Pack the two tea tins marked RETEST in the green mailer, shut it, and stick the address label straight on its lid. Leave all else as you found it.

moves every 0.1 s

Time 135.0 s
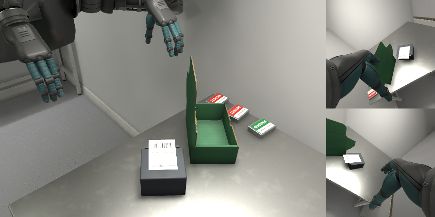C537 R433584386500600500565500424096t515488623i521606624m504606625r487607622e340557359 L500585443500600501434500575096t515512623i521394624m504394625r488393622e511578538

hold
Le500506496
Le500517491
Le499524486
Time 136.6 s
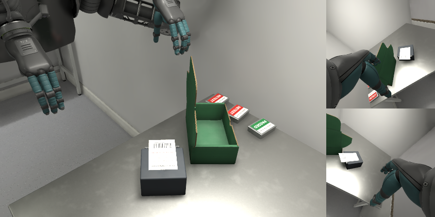C537 R434591381500600500561500421093t515495625i521602625m504604625r488603622e340560358 L506583443495600500439497579093t515505625i521398625m504397625r488397622e508595528

R504521485500504500500t500501500i500498500m500499500 L530490499497508506500t500499500i500503501m500501500e504476525
R504521485500504500500t500505501i500496501m500499501r500496500 L531490500497508506500t500493501i500505501m500502500r500505500e502484516
R504520485500504499500t500496498i500501499m500497500 L530490500497507506500t500503499i500500499m500504500e501491506
R503521485500504499500t500504501i500497501r500496500 L528493499497507506500t500501499i500501499m500504500r500505500e500499499
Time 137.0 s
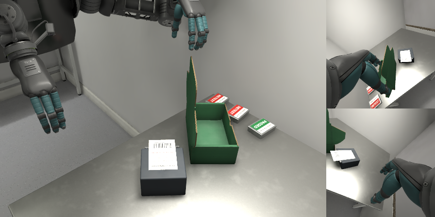C537 R435598376500600500557500418085t515499625i521597626m504601626r488599622e339564358 L517580443487599497447496585083t515500626i521404627m504400626r488402622e509588535

R503521484500504500500t500499499i500499499 L525498499498507505500t500501499i500500499m500504500r500503500e500502497
R504521485500504500500t500502500i500499500r500496500 L522504499498507505500i500502499m500504499r500504500
R504521485499504500500t500514500i500493500m500496500 L518511500498507505500t500497500i500503500m500504500r500503500
R504521485499504500500t500501499i500497499m500495500r500496500 L513516501498507505500i500504500m500505500r500505500
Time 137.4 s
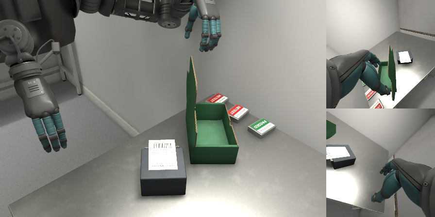C537 R437609369500600500552500414072t515507626i521592626m504596625r488594622e338568358 L527582443478597496458495591078t515499625i521406626m504407625r488407622e509590534

R503520485500504500500t500499499i500498499m500495500 L509522501498507505500t500497499i500505500m500505500
R503521485500504500500t500500499i500499500r500496500 L507525500498506506500m500505500r500504500
R504521486500504500500t500516500i500491501m500494500 L506527500498506506500t499497500i500504500m500504500
R504521486500504500500t500503500i500495500r500496500 L506528500498507505500t500495500m500502500r500504500
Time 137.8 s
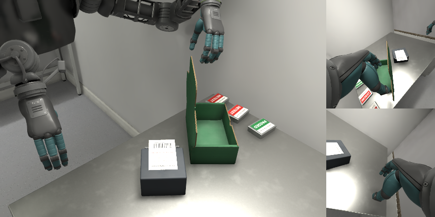C537 R439617362500600500547501412060t515513625i521586626m504589625r488590622e339572358 L530592443469595495468494594069t515496624i521412625m504412625r488412621e507594536

R504521485500504499500t500499500i500501500m500499500 L506528500498507505500t500482500i500510500m500505500
R503519486500503499500t500494500i500502500m500498500 L506528500498506505500t500495500i500505500m500505500r500505500
R502512491500502500500e501501500 L505528500498506505500t500499500i500501500m500501500
L505528501498507505500t500494500i500504500m500504500r500505500
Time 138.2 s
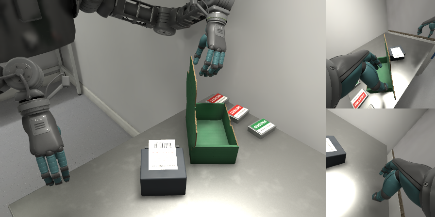C537 R440624358500600501543500410065t515508625i521588626m504587625r488587622e339575358 L532604443462592496477495597056t515488625i521417626m504416625r488417622e505599537

L506527500498507505500t500498500i500503500
L506528500498507505500t500493499i500505499r500504500
L506528500498507505500t499500500i500503500m500504500
L505528500498507505500t500493499i500504500m500502500r500504500
